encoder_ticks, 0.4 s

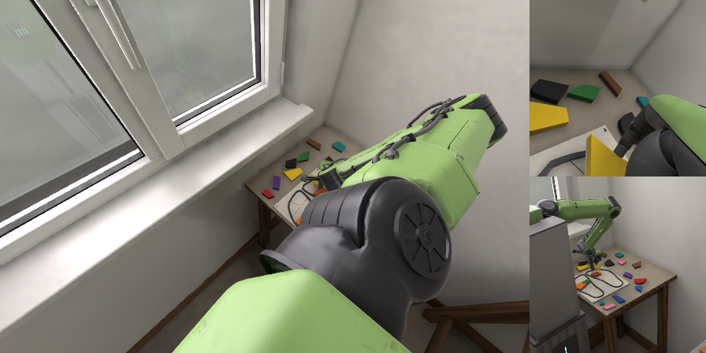R joints -61 78 110 -58 133, 230 -535 68, 2 -7 -100, 42 -90 7, 20, tips 15 22 124, 15 70 125, 7 43 69, -10 40 61. Torso joints 807. Base. Head -49 56. Camera 97 -55 751, 37 -43 -82, -75 -66 0
1352,2936,3303,1386,3564,20,15,22,124,15,70,125,7,43,69,-10,40,61,807,0,0,2048,1493,2679

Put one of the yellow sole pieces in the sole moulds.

1421,2686,3469,1090,3551,6,16,26,124,16,66,125,7,43,69,-10,40,61,807,0,0,2048,1494,2679
